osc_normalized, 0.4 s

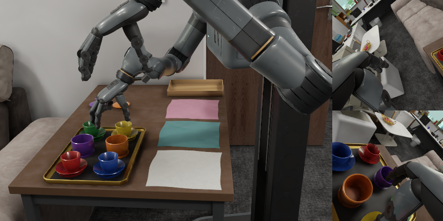R 473 28 98, 2 -1 -100, 95 32 1, 87, tips 16 -5 124, 28 98 125, 6 98 125, -13 40 67. L 415 442 389, 0 0 -100, -100 0 0, 96, tips 17 13 122, 29 -106 123, 6 -107 125, -18 -107 121. Base. Camera 377 1150 584, -7 -92 -38, -99 9 -4

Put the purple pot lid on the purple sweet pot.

[0.114, -0.530, -0.001, 0.019, 0.002, -0.236, -0.83, 0.000, 0.000, 0.000, 0.000, 0.000, 0.000, 0.000, 0.000, 0.000, 0.000, 0.000, 0.000, 0.000, 0.000, 0.000, 0.000, 0.000, 0.000, -1.00, 0.000, 0.000, 0.000, 0.000, 0.000, 0.000, 0.000, 0.000, 0.000, 0.000, 0.000, 0.000, 0.000, 0.000, 0.000]
